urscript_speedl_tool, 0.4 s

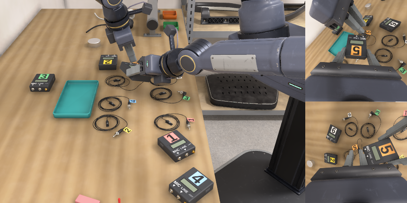R -65 450 879, 23 94 26, 23 21 -95, 17. L -35 465 793, -62 54 57, 79 40 47, 64. Camera 586, 0 58 81, 100 0 0

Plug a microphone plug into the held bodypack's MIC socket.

speedl(in_tool([-0.008, -0.002, -0.004, 0.05, 0.01, 0.64]), a=5) # right
rq_move(216) # right
speedl(in_tool([0.010, 0.007, -0.005, 0.24, 0.01, 0.33]), a=5) # left
rq_move(130) # left
